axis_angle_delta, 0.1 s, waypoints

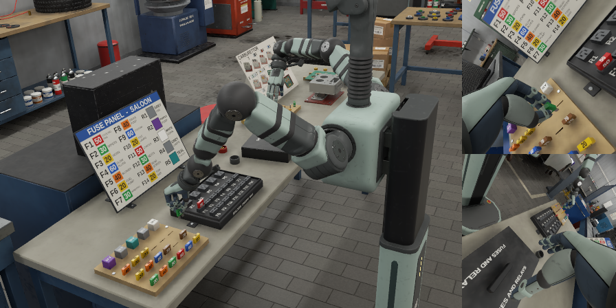R 519 -426 196, 0 0 -100, -14 99 0, 81, tips 13 -10 103, 18 89 104, 3 90 105, -11 90 102. L 491 312 100, 1 0 -100, -100 -2 -1, 2, tips 12 -30 104, 22 -43 106, 5 -46 105, -9 -34 51. Base. Camera -356 1321 920, 48 -75 -44, -86 -51 -6

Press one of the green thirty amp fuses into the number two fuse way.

right position: 0.1 0.0 0.0; rotation: -0.01 0.00 -1.00 0.2
left position: 1.2 -9.8 0.0; rotation: -0.63 0.78 0.02 0.4; gripper: 0.0; thumb: 0.3 -1.7 -0.6; index: -0.3 0.9 -0.4; middle: 0.0 0.8 -0.4; ring: 0.0 -0.1 -0.3
base: 0.0 0.0 0.0
